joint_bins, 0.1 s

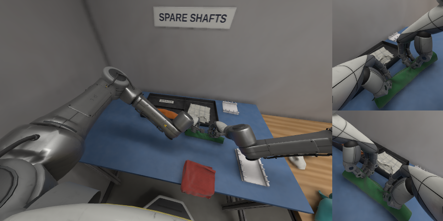R joints 75 63 -119 123 1 -45 125, 550 -175 37, 1 20 -98, 99 11 3, 3, tips 18 42 130, 23 57 131, 6 66 136, -11 62 130. L joints 81 30 -111 111 19 -56 122, 557 -81 38, -3 -20 -98, -96 27 -3, 0, tips 18 -47 129, 24 -61 132, 6 -61 133, -12 -63 132. Torso joints 834. Base. Head 12 46. Camera 136 15 634, 68 15 -72, 21 -98 0

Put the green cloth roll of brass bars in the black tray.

128 128 128 128 128 128 128 0 129 130 127 128 126 128 128 127 128 128 128 128 128 128 128 128 128 128 128 0 128 132 130 128 126 129 128 128 128 128 130 128 128 128 128 128 128 128
